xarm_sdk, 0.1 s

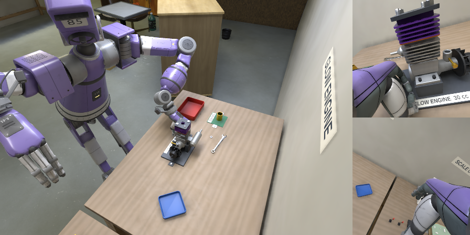R 447 -381 385, 0 0 -100, 100 0 0, 96, tips 15 -12 123, 21 106 124, 4 106 125, -13 107 122. L 452 143 4, 13 -28 -95, -91 -41 0, 0, tips 18 -35 106, 19 -56 108, 7 -44 67, -10 -42 60. Base. Camera 876 -425 796, -46 58 -68, 79 61 -1
right.set_servo_cartesian([446.9, -381.2, 385.0, 179.9, 0.0, 90.0])
right.set_gripper_position(850)
right.move_thumb(14.9, -12.0, 123.1)
right.move_index(21.1, 105.6, 124.2)
right.move_middle(3.9, 106.3, 125.3)
right.move_ring(-12.5, 106.7, 121.6)
left.set_servo_cartesian([452.4, 142.7, 4.3, -179.9, -17.9, -65.6])
left.set_gripper_position(1)
left.move_thumb(18.0, -34.8, 106.0)
left.move_index(18.5, -55.8, 108.2)
left.move_middle(6.5, -43.8, 66.9)
left.move_ring(-10.0, -41.6, 59.7)
base.move(0.0, 0.0, 0.0)

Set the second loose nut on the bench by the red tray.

right.set_servo_cartesian([447.0, -381.1, 384.8, 179.9, 0.0, 90.0])
left.set_servo_cartesian([452.4, 142.7, 4.8, -179.9, -17.9, -65.6])
left.move_thumb(18.0, -37.8, 105.0)
left.move_index(19.5, -51.9, 106.2)
left.move_middle(6.6, -44.3, 65.5)
left.move_ring(-10.0, -42.6, 58.2)
base.move(0.0, 0.2, 0.0)
